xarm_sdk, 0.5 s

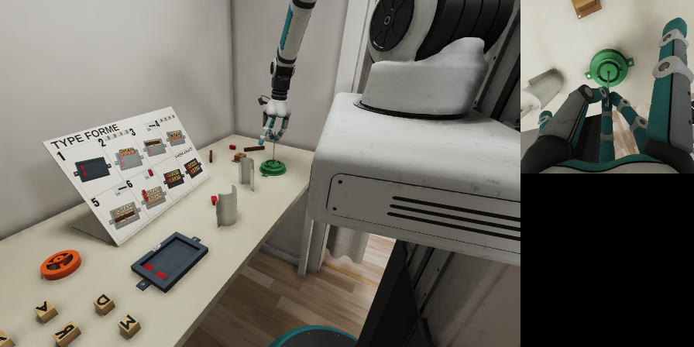R 384 -483 1000, 6 0 -100, -99 -10 -6, 2, tips 0 -8 147, 104 -34 137, 6 7 147, -6 7 147, -104 -34 137. Base. Camera 149 403 1316, 28 -84 -47, -95 -32 2
arm.set_servo_cartesian([383.8, -482.8, 1000.0, -176.4, -0.5, -84.2])
arm.set_gripper_position(9)
arm.move_thumb(0.0, -8.4, 146.5)
arm.move_index(104.2, -33.8, 136.8)
arm.move_middle(6.1, 6.9, 147.0)
arm.move_ring(-5.6, 6.8, 146.9)
arm.move_little(-104.2, -33.8, 136.8)
base.move(0.0, 0.0, 0.0)

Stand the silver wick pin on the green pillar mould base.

arm.set_servo_cartesian([383.8, -482.9, 983.3, -176.3, -0.5, -84.2])
arm.set_gripper_position(0)
arm.move_thumb(0.0, -5.0, 144.8)
arm.move_index(104.3, -34.0, 137.0)
arm.move_middle(3.2, 2.1, 144.1)
arm.move_ring(-2.8, 3.3, 144.7)
arm.move_little(-104.3, -34.0, 137.0)
base.move(-0.2, -0.1, 0.0)
